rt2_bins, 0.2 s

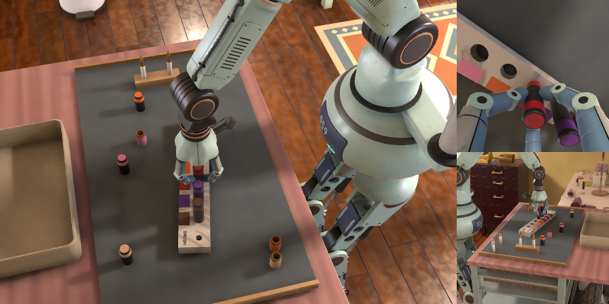R 457 88 71, 0 0 -100, 14 99 0, 16, tips 0 -15 145, 15 9 145, -13 8 145. Base. Camera 596 783 1073, -18 -58 -79, -96 27 2

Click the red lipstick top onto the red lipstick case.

0 128 128 133 128 128 128 226 128 128 128 127 129 129 128 128 128 128 128 128
